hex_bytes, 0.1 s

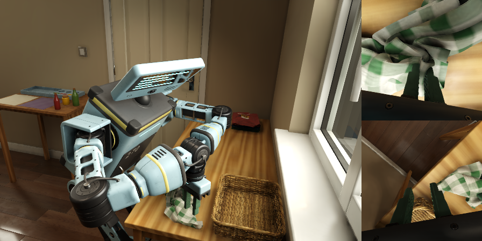R 52 579 691, 0 100 0, -66 0 76, 29. L 45 709 915, -4 100 -5, 58 7 81, 9. Base. Camera 1508, 1 37 93, 100 -3 0

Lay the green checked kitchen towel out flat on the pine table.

800800800800800800BE28058077E5815808835F4C800800800
